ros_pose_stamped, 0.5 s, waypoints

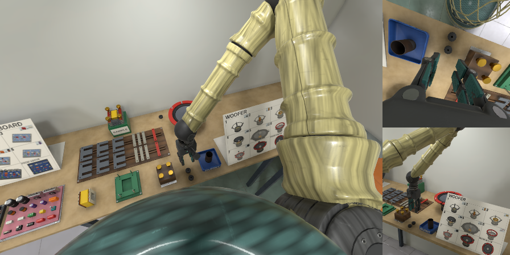R 483 -127 123, 1 0 -100, -3 100 0, 39. Base. Head -19 52. Camera 121 -25 847, 58 -20 -79, -33 -94 0
pose: {position: {x: 0.4835, y: -0.1270, z: 0.1230}, orientation: {x: -0.015, y: 1.000, z: 0.000, w: 0.005}}
gripper: {position: 0.0393}
base: {forward: 0.0000, left: 0.0000, turn_left: 0.000}
head: {pan: -0.334, tilt: 0.908}

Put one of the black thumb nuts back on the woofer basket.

pose: {position: {x: 0.4202, y: -0.1273, z: 0.0677}, orientation: {x: -0.014, y: 1.000, z: 0.002, w: 0.003}}
base: {forward: 0.0003, left: 0.0000, turn_left: 0.000}
